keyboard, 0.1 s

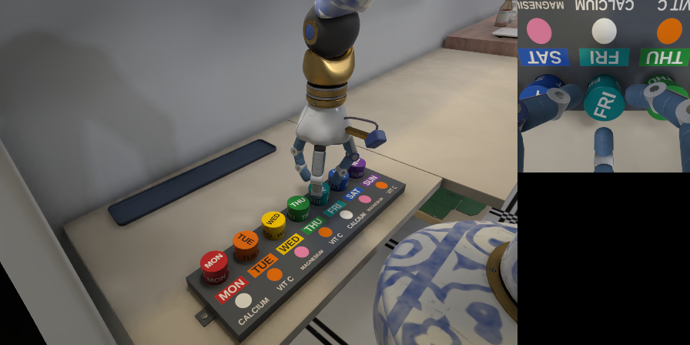R 93 332 462, 0 100 0, -97 0 -23, 42, tips 0 -29 147, 25 15 147, -25 15 147. Base. Camera 395, -3 56 83, 100 5 0

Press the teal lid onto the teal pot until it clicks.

> f3 z5
